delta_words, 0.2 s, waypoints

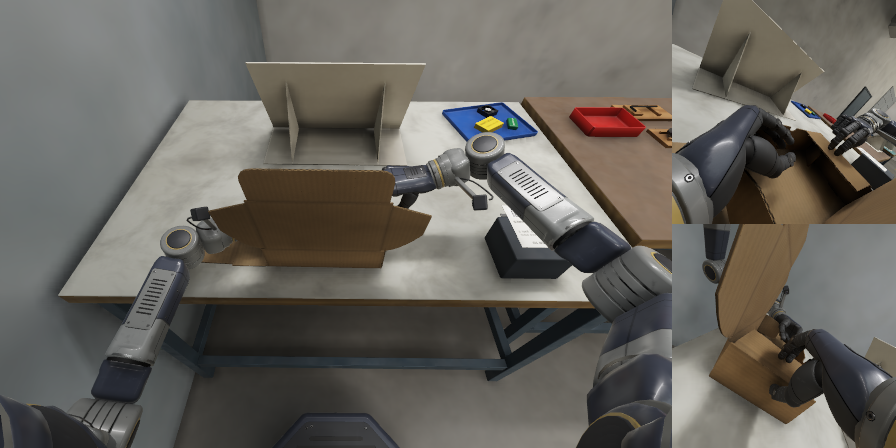R 84 469 422, -49 87 -5, -87 -49 -8, 43, tips 15 18 124, 23 75 125, 6 78 125, -10 42 58, -22 41 52. L -84 475 435, 97 24 0, -5 20 -98, 10, tips 15 -31 124, 24 -55 125, 6 -57 126, -9 -40 64, -22 -39 59. Base. Head 0 50. Camera 1326, 0 77 64, 100 0 0

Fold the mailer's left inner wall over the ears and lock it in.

R right 1 up 1 near 3 ccw 1 tipleft 2 close 17t501504500i500497500m500497500r500500501l501499500 L right 2 down 5 near 1 tipaway 2 tipright 2 open 10t499502501i500491500m500491500r499500502l500501501 B500500500 E501496
